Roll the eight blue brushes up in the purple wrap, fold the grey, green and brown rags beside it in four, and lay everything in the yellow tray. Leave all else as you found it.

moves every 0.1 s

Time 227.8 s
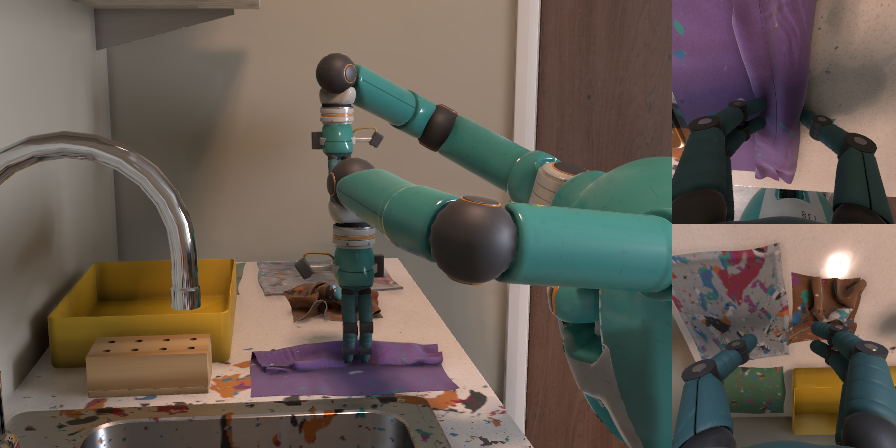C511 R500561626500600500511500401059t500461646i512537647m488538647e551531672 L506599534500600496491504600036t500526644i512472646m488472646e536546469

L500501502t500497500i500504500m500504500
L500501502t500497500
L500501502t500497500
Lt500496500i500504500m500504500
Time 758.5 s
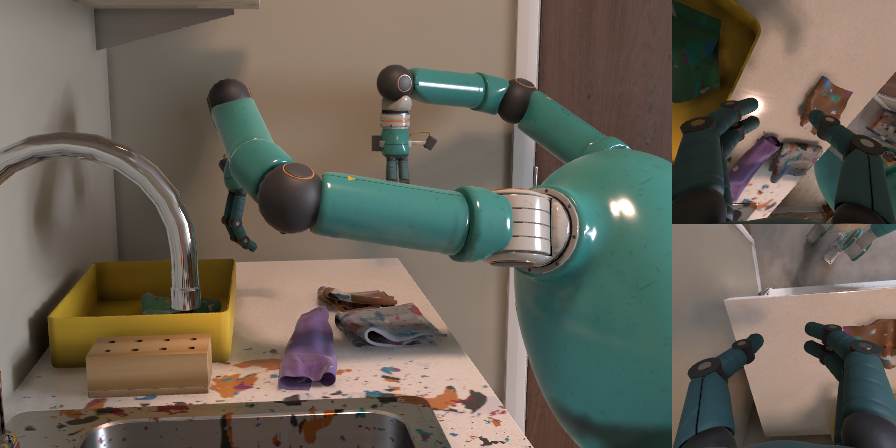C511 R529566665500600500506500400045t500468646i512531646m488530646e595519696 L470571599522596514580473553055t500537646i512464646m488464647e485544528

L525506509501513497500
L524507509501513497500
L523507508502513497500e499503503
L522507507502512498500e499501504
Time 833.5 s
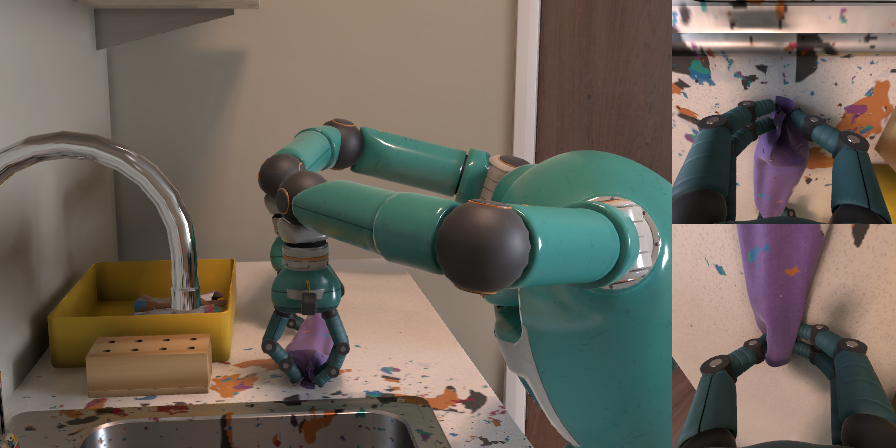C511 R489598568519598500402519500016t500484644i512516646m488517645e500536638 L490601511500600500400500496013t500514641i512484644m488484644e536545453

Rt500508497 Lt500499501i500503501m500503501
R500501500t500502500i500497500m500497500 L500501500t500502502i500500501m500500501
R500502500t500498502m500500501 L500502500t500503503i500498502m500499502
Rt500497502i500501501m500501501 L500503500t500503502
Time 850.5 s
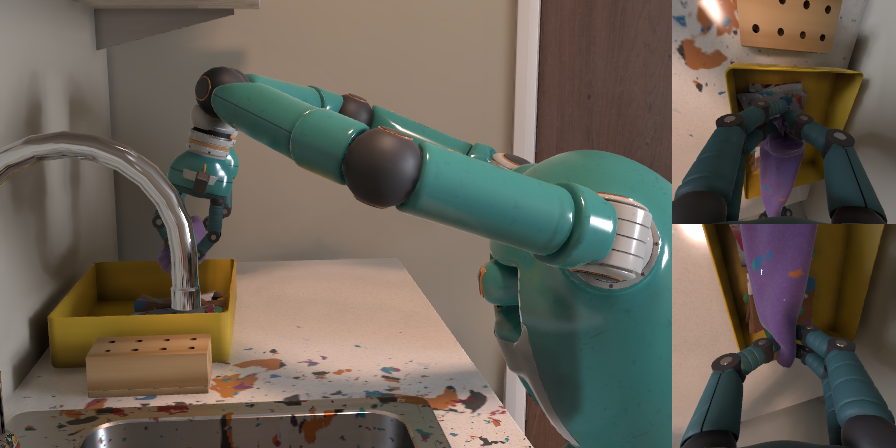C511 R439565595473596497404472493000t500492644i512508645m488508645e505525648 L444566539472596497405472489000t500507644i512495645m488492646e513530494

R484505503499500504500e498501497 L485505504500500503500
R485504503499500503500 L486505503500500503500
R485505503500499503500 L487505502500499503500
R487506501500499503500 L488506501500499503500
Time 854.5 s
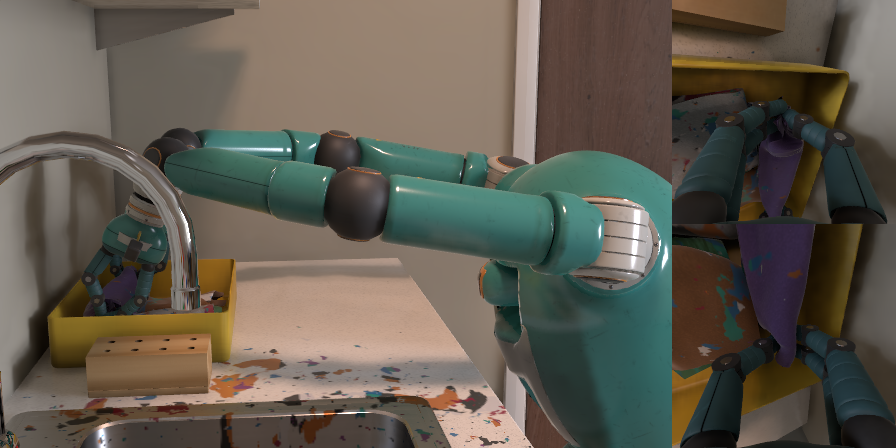C511 R410586595460592496409460492000t500492644i512508645m488508645e499541632 L416588539460591495409460488000t500507644i512495645m488492646e507543511

R495506500 L494506500500500501500
R495507500500500501500 L495507500
R495507499 L495507499500500501500
R495507499 L495507499
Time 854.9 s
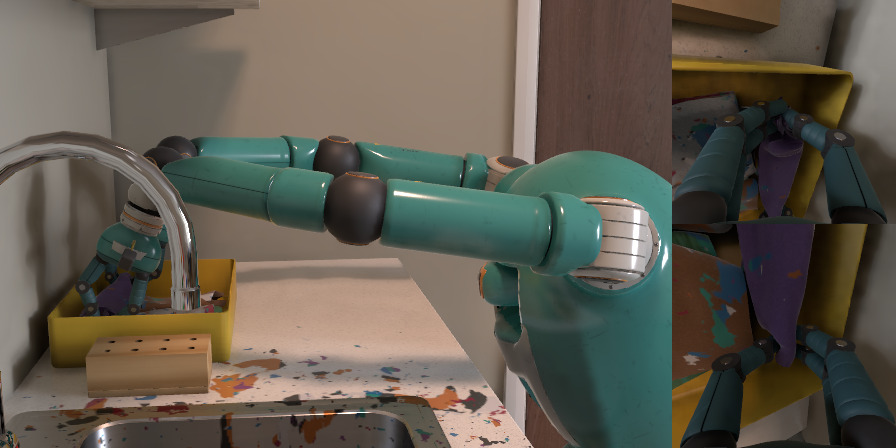C511 R408589594459591496409459492000t500492644i512508645m488508645e498543630 L414591539459591496410458488000t500507644i512495645m488492646e506545513

R495506499500500501500 L495507499
R496506499 L496507500
R497506500 L497506500
R498506500 L498506500
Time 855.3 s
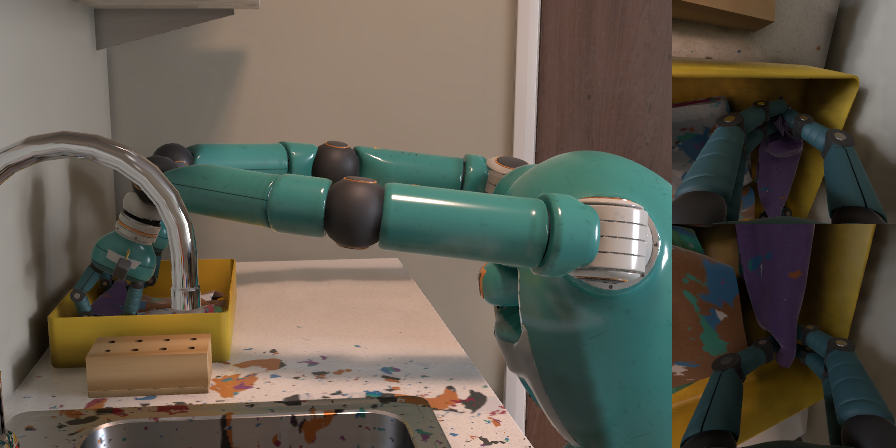C511 R406592594458591496410458492000t500492644i512508645m488508645e498545627 L412594539459591496410458488000t500507644i512495645m488492646e506547516

R498506500 L498506500
R498507500 L498506500
R498507500 L498505500
R498505500 L498505500
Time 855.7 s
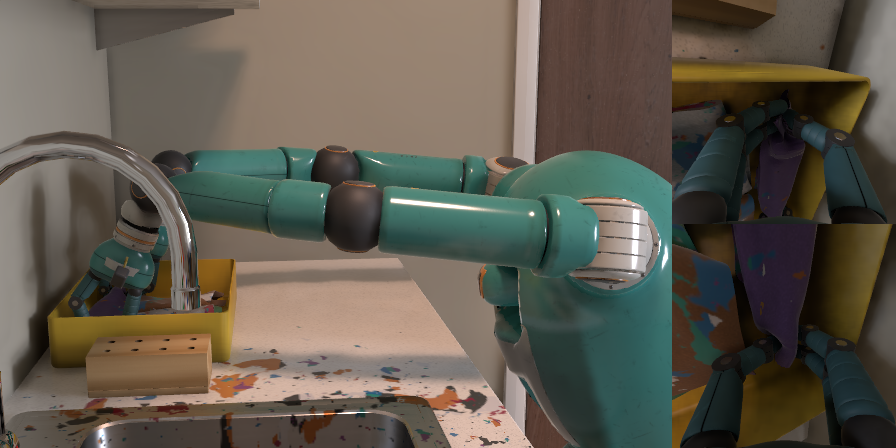C511 R405595594458591496410458492000t500492644i512508645m488508645e498547626 L411596539459591495410458488000t500507644i512495645m488492646e506549518

R499504499 L498505500
R499504499 L499504500
hold
hold
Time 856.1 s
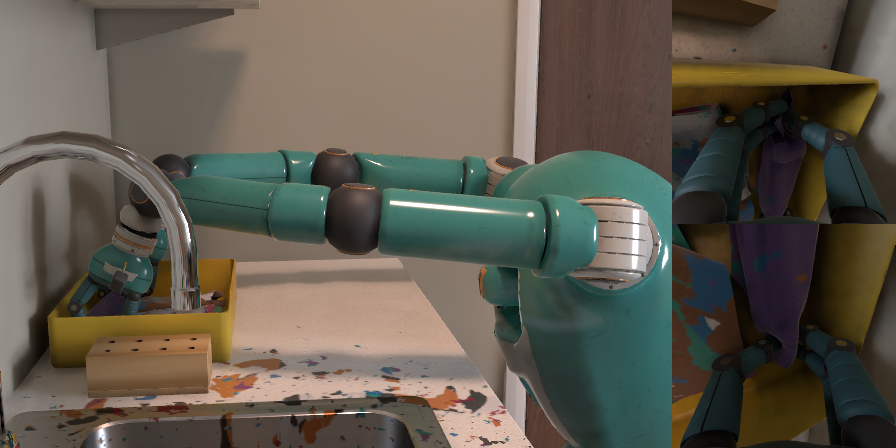C511 R405596594458591496410458492000t500492644i512508645m488508645e498548625 L411598539459591496410458488000t500507644i512495645m488492646e506550519

hold
hold
hold
hold
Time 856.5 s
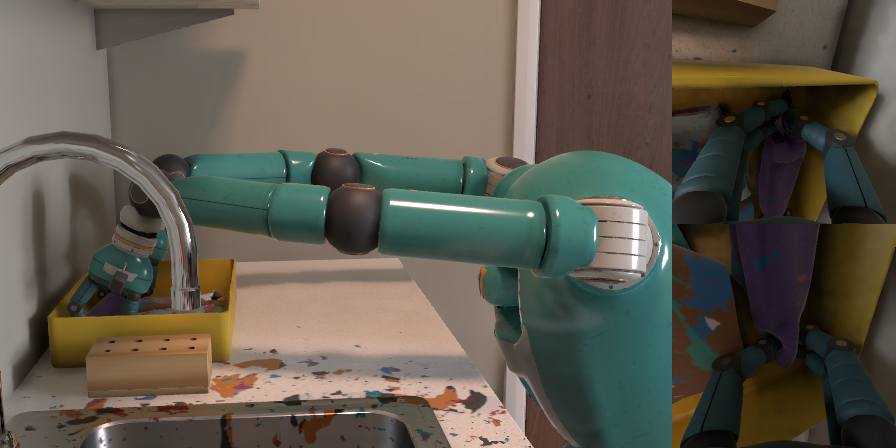C511 R405596594458591496410458492000t500492644i512508645m488508645e498548625 L411598539459591496410458488000t500507644i512495645m488492646e506550519

hold
hold
hold
hold
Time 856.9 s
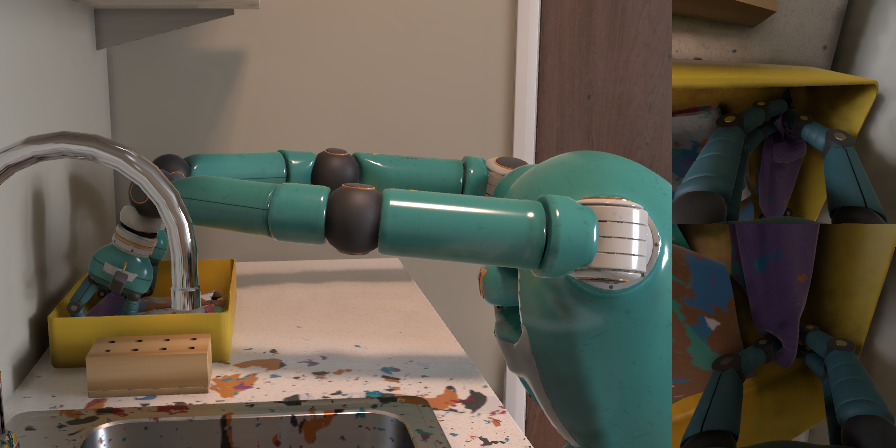C511 R405596594458591496410458492000t500492644i512508645m488508645e498548625 L411598539459591496410458488000t500507644i512495645m488492646e506550519

hold
R500500500t500509496i500492497m500492497 L500499500t500490495i500506497m500509496
R501499500t500502498i500498499m500498499 L501498501t500497498i500500499m500503498
R501498500t500491501i500509501m500509501 L501497501t500510501i500488501m500492500
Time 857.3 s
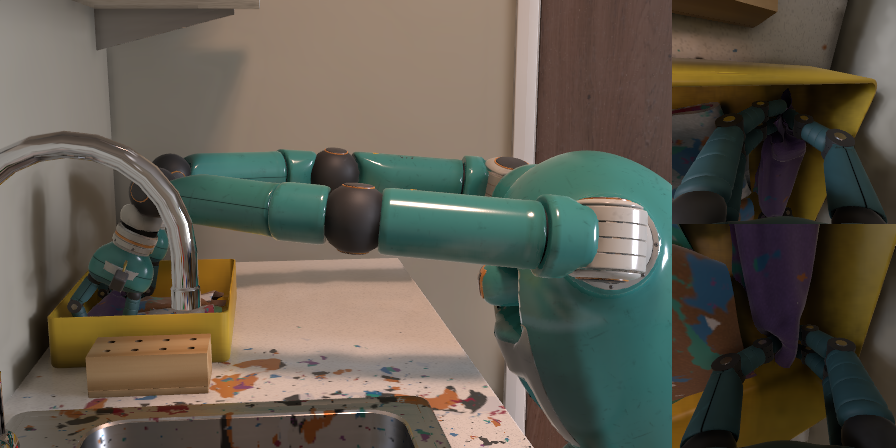C511 R405596594458591496410458492000t500491644i512508646m488508645e498548625 L411597539459591495410458488000t500507644i512494645m488491646e506549518

R501497501t500493501i500507501m500507501 L501497500t500507502i500492502m500495501
R501496501t500485502i500515501m500515501 L501497500t500515502i500485502m500487501
R501497501t500494501i500505501m500505501 L501497499t500506501i500495501m500495501
R501497503t500489500i500510500m500510500 L501498498t500511500i500489500m500489500
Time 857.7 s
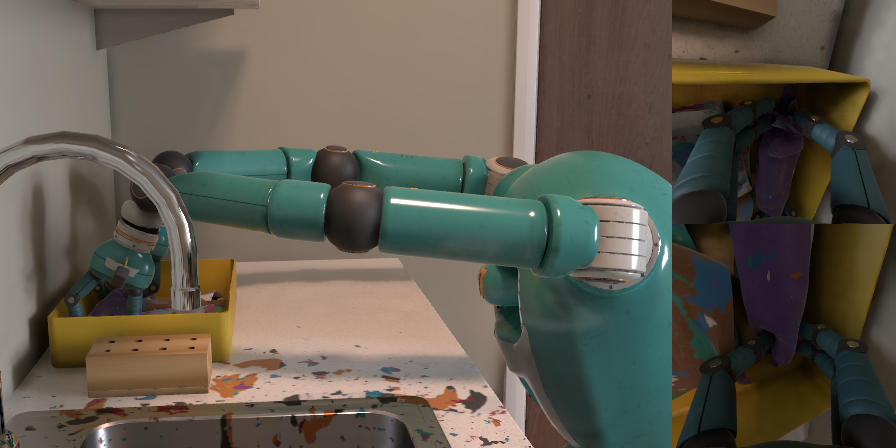C511 R406595594458591496410458492023t500479646i512520647m488520647e498547627 L411596539459591495410458488021t500520646i512482647m488482647e506549517

R500498505t500496500i500504500m500504500 L501498497t500503500i500497500m500497500
R500498506t500493500i500507500m500507500 L501498496t500508500i500491500m500491500
R500498507i500505500m500505500 L501498495i500494500m500494500
R499497508 L501497494
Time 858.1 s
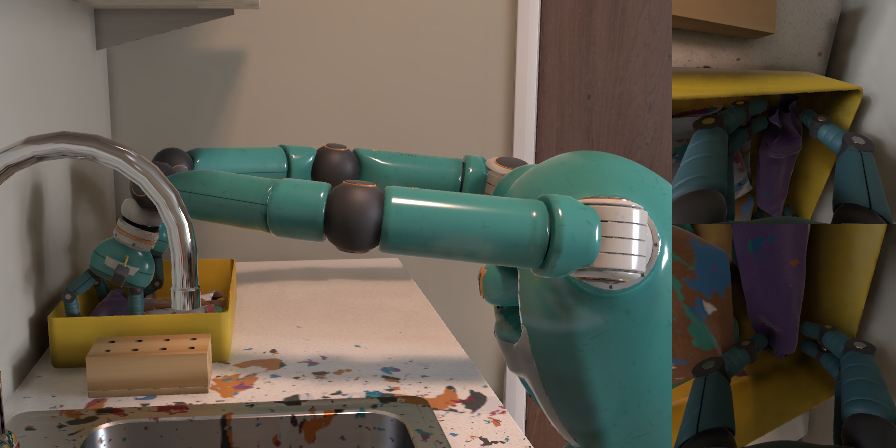C511 R405594597458591496410458492038t500472645i512527647m488527647e498547630 L412595537458591495410458488038t500528646i512473647m488473647e506548514

R499496508e501494504 L501496494
R500494507 L501494495
R500491506 L502492496
R501492505 L502491497
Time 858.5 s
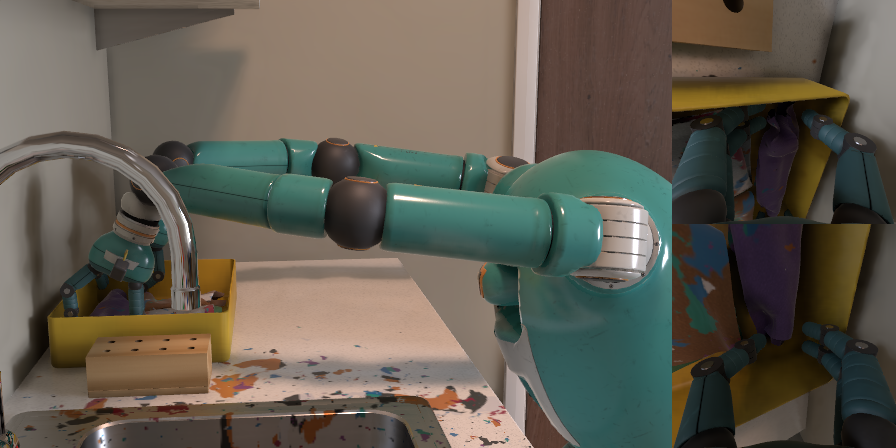C511 R405591600458591496410458492040t500471645i512528647m488528647e498544631 L412592534459591495410458488040t500529646i512472647m488472647e506546512

R502489503 L502489498
R503486501 L503487500
R504484500 L504485501
R505483501 L506483500
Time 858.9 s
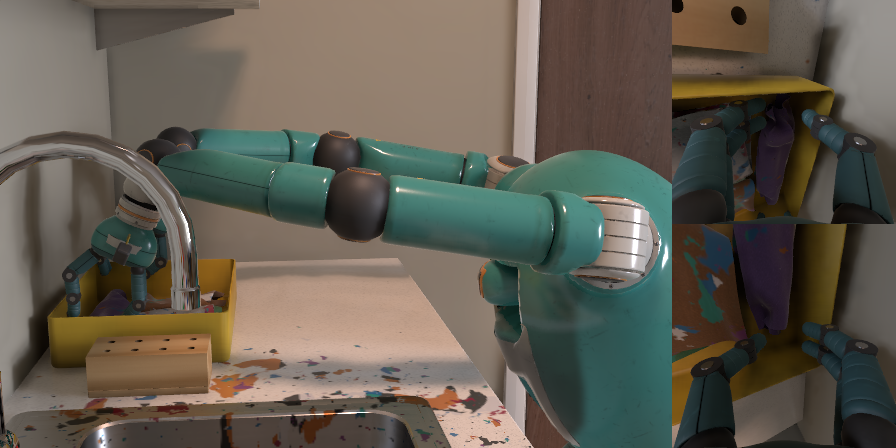C511 R407585601458591496410458492040t500471645i512528647m488528647e499541633 L414586534459591495410458488040t500529646i512472647m488472647e507543510

R506483501 L507482500
R507482501 L507482501
R508482501 L507483501
R508484501 L507484501
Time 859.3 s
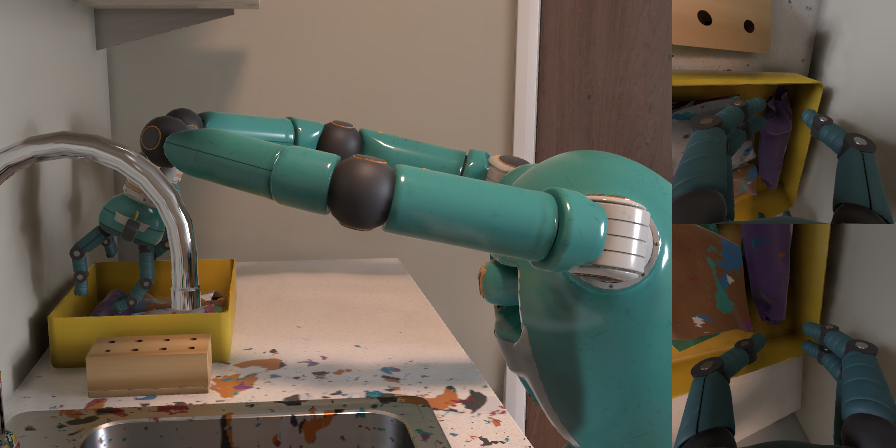C511 R410577601458591496410458492040t500471645i512528647m488528647e500537637 L417578535458591495410458488040t500529646i512472647m488472647e508539507

R507487500 L507486501
R504492501 L504492500
hold
hold
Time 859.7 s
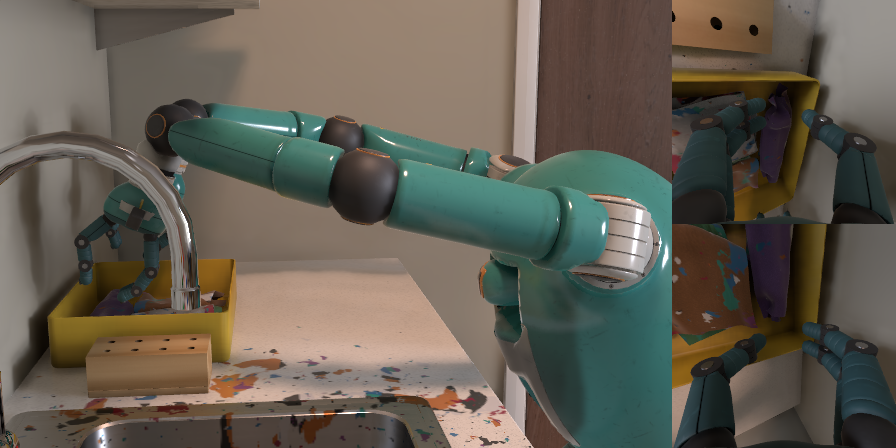C511 R412574602458591496410458492040t500471645i512528647m488528647e501534639 L418575535459591495410458488040t500529646i512472647m488472647e509537506

hold
R504497500500500499500 L504497500
R508494500 L509493499500501499500
R511491501500499499500 L511490498500501498500
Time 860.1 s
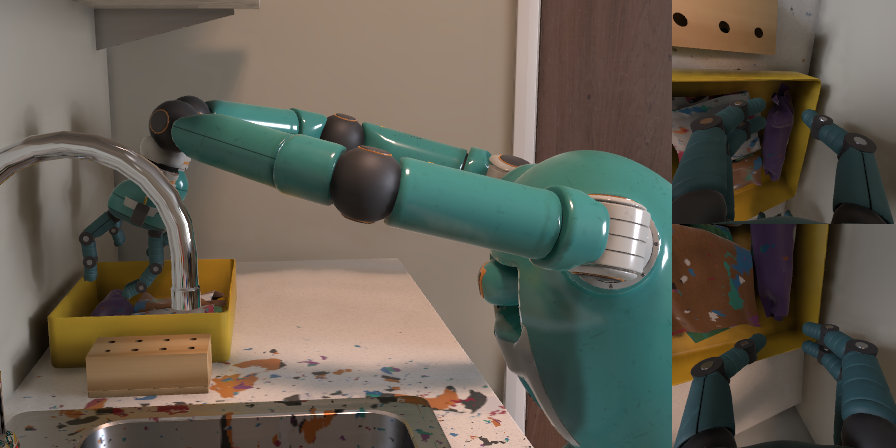C511 R414572602459591496409459492040t500471645i512528647m488528647e501534640 L421573535459591496409459489040t500529646i512472647m488472647e509536504

R512489502501499498500t500497500i500502500m500502500 L513489498t500502500i500498500m500498500
R514487502501499497500 L515488499500501498500
R516487501501499497500t500496500i500504500m500504500e505489508 L516487497500501497500t500503500i500497500m500497500
R517487501501499497500e507487509 L517486498500501497500t500503500i500497500m500497500
